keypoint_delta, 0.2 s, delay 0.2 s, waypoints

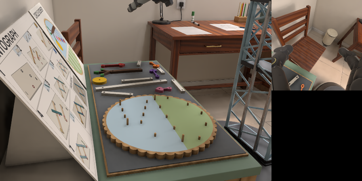R 46 106 1129, -45 48 75, 79 -18 58, 122, tips 0 -76 176, 30 123 158, 0 70 178, -30 124 158. Camera 1123, 1 42 91, 100 -2 0

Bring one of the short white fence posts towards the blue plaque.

R492477518533541457491591431t500511500i500501499m500481500r500501499
